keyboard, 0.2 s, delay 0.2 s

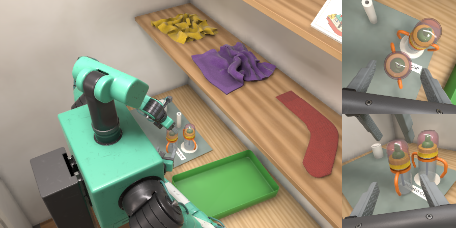R -39 1205 998, 22 23 95, 98 -3 -22, 70. L -19 1152 1103, 34 89 31, 67 0 -74, 76. Base. Camera 1339, -1 69 72, 100 1 0

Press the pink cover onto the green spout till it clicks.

R> a1 r3 s5 L> a7 r21 s7 z5
